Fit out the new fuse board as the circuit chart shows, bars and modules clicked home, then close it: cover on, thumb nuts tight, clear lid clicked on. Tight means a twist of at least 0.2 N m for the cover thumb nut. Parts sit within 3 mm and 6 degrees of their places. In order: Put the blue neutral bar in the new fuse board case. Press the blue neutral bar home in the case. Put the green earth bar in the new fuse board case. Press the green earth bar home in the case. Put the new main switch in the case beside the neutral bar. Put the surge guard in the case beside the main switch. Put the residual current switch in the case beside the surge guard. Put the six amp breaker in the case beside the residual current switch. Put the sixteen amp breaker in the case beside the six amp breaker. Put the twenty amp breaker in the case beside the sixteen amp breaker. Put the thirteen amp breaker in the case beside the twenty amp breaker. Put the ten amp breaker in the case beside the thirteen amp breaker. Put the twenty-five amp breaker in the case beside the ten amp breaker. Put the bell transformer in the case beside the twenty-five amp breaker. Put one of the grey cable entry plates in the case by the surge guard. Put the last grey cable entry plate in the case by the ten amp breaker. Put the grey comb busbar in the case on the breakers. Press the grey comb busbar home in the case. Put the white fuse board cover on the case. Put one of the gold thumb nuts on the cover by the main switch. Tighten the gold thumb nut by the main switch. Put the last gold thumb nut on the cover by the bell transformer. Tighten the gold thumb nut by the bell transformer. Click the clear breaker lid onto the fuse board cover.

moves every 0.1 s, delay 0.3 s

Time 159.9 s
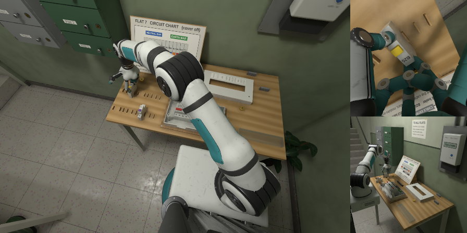C563 R437675389489599503523500597030t500453648i611464630m506509648r493509648l520507593e503574312

hold
R501487499
R502475498
R505463497
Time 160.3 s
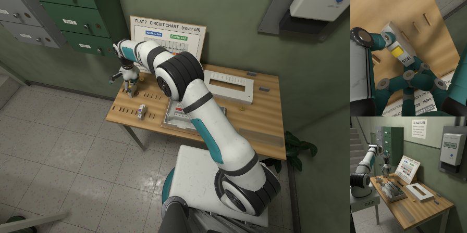C563 R437675389489599503523499597029t500454647i611464630m505509648r494509647l520507593e503574312

R511459494
R524464489
R538475483
R546484480
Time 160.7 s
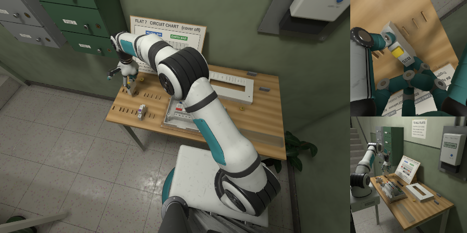C563 R439664388489599503523499597029t500454646i611464630m505509648r493509648l520507593e505569310

R549490479
R550493478
R549493478
R549493478
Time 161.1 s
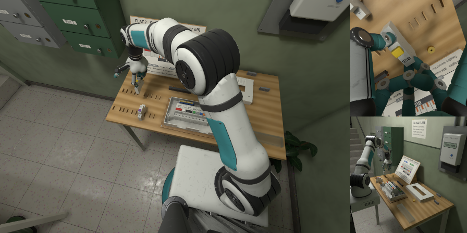C563 R455655381489599504523499597029t500454646i611464630m505509648r493509648l520507593e514554302

R549493478
R549493479
R549493479
R549493478
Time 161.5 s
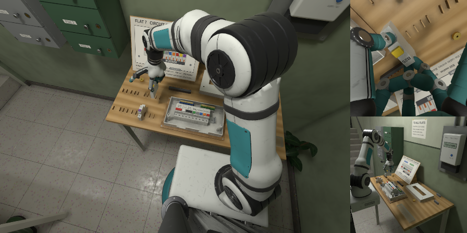C563 R477652371489599504523499597029t500454646i611464630m505509648r493509648l520507593e526541293

R549493478
R549493478
R549493479
R550493479
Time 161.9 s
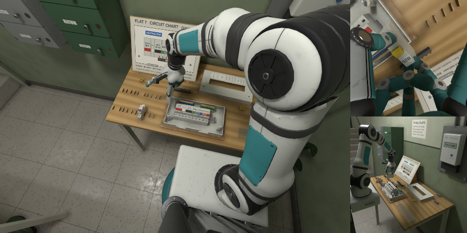C563 R498650362488599504523499597029t500454646i611464630m505509648r493509648l520507593e537534282

R550494479
R549494479
R549493479
R550494479
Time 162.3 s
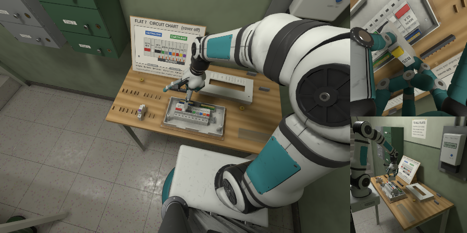C563 R519647353488599503523499597029t500454646i611464630m505509648r493509648l520507593e546529270

R548499479
R540515483
R529530488
R516535494
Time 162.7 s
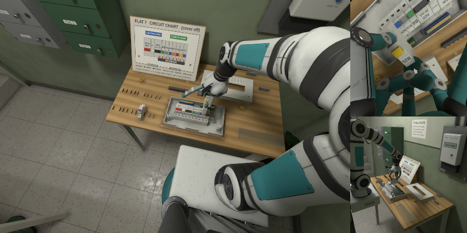C563 R540646344488599504523499597029t500454646i611464630m505509648r493509648l520507593e550527258

R506532498
R501524499
R500515499
R501506499
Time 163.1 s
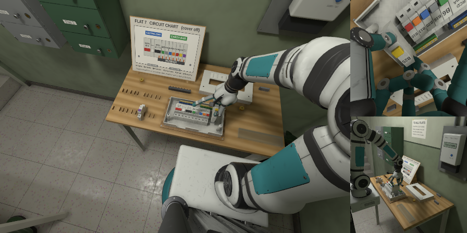C563 R550658339489599503523500597029t500454646i611464630m505509648r493509648l520507593e551527261

hold
hold
hold
R497504498502500500500
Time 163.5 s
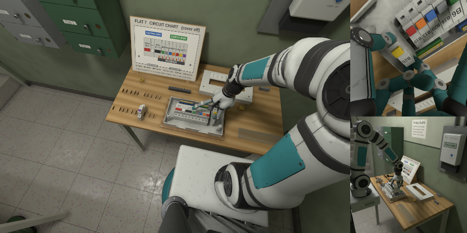C563 R551664339489599503523500597029t500454646i611464630m505509648r493509648l520507593e552528267

R493509497503499500500
R494511498503499500500
R497511499
R498510500
R499509500
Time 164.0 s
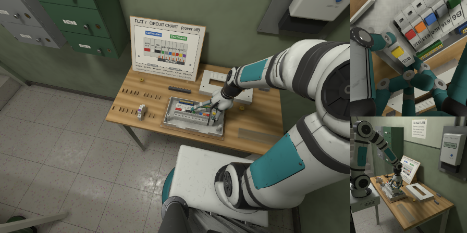C563 R549666339489599505523497597029t500454646i611464630m505509648r493509648l520507593e552528268

R500508500
R500510500
R501512500
R501513499t500501501m497492495r505492495
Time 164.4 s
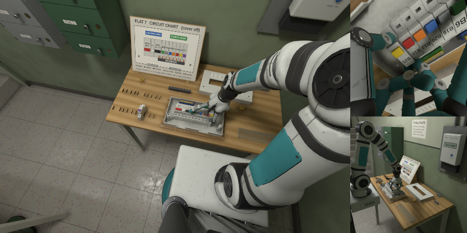C563 R548671339489599507523496597029t500454646i611464630m505509648r493509648l520507593e552529271

R501512499500500500500t500503502m496490494r507490494
R501511499t500506503m494488492r509488493
R500506498t500509503m492487490r509487492
R500501497t500513502m490486489r510487491
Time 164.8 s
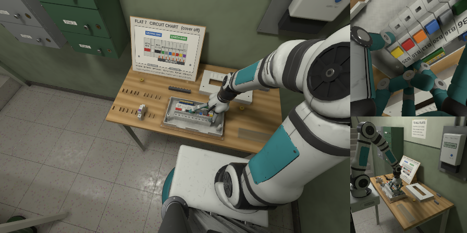C563 R548673340489599506523496597028t500453646i611464630m506508647r494508647l520507593e552530275

R500501497t500517499m488485487r512485488
hold
hold
Rt500487499m505507501r495507501
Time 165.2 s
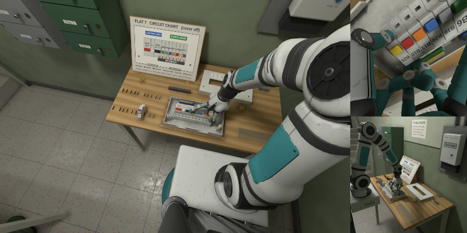C563 R548672340489599504523499597028t500451650i611464630m506507647r494507647l520507593e552530274

Rt500471496m506508501r494508501
Rt500469496
Rt500466493m502503500
Rt500494499m500499500r496506503
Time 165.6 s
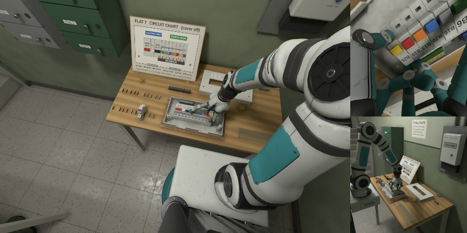C563 R548672340489599505523498597033t500449649i611464630m507509646r493508647l520507593e552530274

Rt500509502r495506504
Rt500516504m499498500
Rt500511503r495506505
Rt500506501r497505504
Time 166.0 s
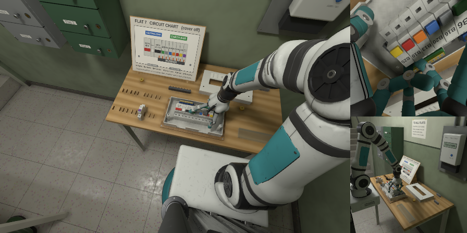C563 R547672340489599506523497597060t500418645i611464630m510513647r491511646l520507593e552530273

hold
Rr498504503
hold
R501500499r498505502
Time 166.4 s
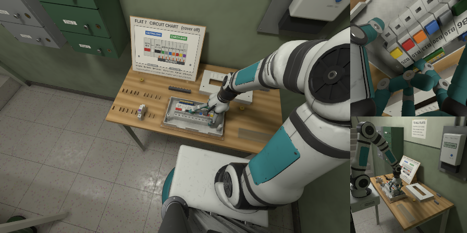C563 R547672340489599506523496597049t500432648i611464630m510512647r490512648l520507593e552530273

R500491499r498505501
R496481500r498505500
R483477501t500501500r500500499
R470479502t500504499m500501500r501498498
R459487504t500506499
R453495505499500500500t500505499
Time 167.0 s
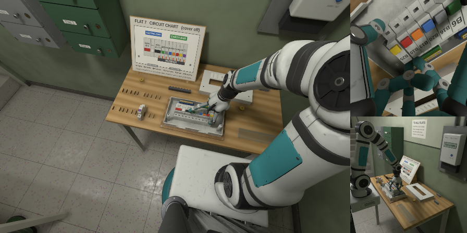C563 R547668340489599506523496597051t500433648i611464630m510512647r489515649l520507593e551529269

R451499505t500504499
R450499506
R450499505
R450499504499501502500
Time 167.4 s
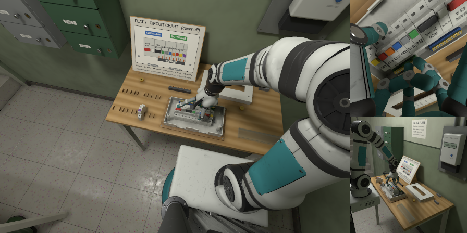C563 R530662342490599506523497597047t500438647i611464630m510512647r490514647l520507593e548528267

R450499505
R450499505
R450499505
R450499505499500501500
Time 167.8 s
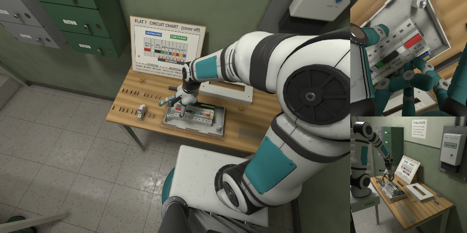C563 R508662344490599505523498597045t500441647i611464630m510513647r490514647l520507593e542530273

R450499505
R451500505
R451500505
R452501505499500501500
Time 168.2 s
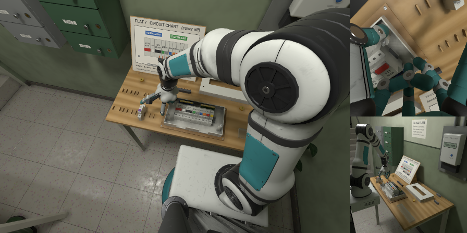C563 R485662347490599504524499597045t500441647i611464630m510513647r490514647l520507593e533533279

R461505503
R472510502
R486512501
R496511500
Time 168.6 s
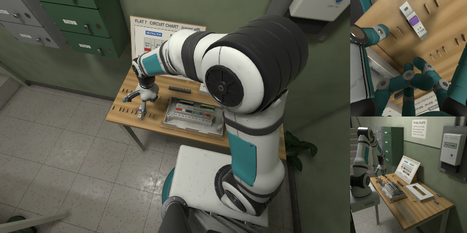C563 R463662350490599503524500597045t500441647i611464630m510513647r490514647l520507593e522539285

R500506499
hold
hold
hold
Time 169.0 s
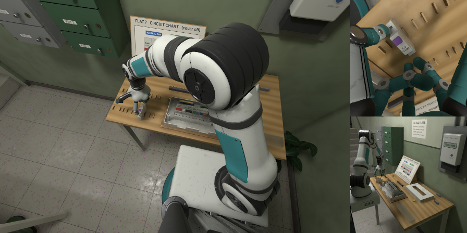C563 R456667351489599502524500597045t500441647i611464630m510513647r490514647l520507593e517543289

R501503500
R502508501
R502513501
R501514500
R500511498
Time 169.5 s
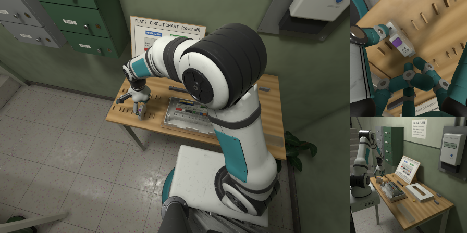C563 R455669351489599503524500597045t500441647i611464630m510513647r490514647l520507593e516544289

R500507497
hold
hold
hold
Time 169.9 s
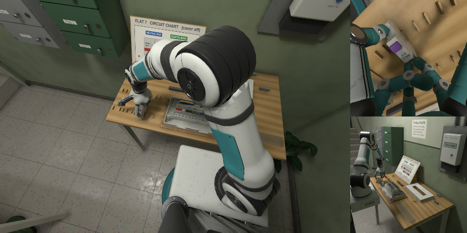C563 R455675351489599503524500597045t500441647i611464630m510513647r490514647l520507593e515546291

R501499499
Rt500512500m494492498r506492498
Rt500514500r506491498
Rt500512500
Rt500507500
Rt500510499m494494497
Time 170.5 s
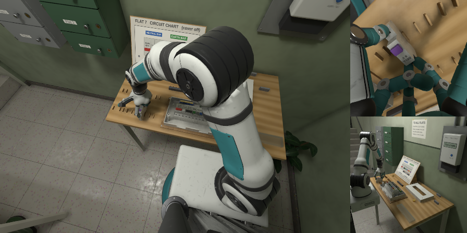C563 R455675351489599503524500597042t500443647i611464630m509512647r491512647l520507593e514546292

Rt500514498m491492495r506494496
Rt500517496m489489493r509491494
Rt500520494m488487490r511488490
Rt500522493m487485488r514486488
Rt500524491m488486488
